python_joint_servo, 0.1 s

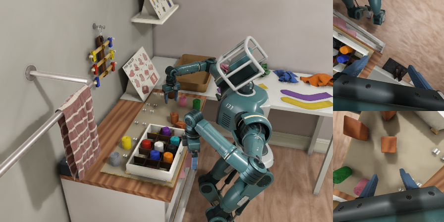R joints 81 86 -77 113 -89 94 -88, 364 -418 138, 0 0 -100, 91 42 0, 61. L joints 113 72 -82 115 -69 113 -132, 351 328 290, -1 -1 -100, 0 100 -1, 110. Torso joints 373. Base. Camera 560 1368 1210, -8 -84 -54, -100 9 0
right.servo_j([1.411, 1.508, -1.345, 1.980, -1.547, 1.638, -1.530])
right.gripper.move(0.061)
left.servo_j([1.969, 1.257, -1.437, 2.005, -1.210, 1.975, -2.308])
left.gripper.move(0.110)
torso.move(0.373)
base.move(0.000, 0.000, 0.000)

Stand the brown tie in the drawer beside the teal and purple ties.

right.servo_j([1.382, 1.587, -1.340, 1.873, -1.554, 1.617, -1.690])
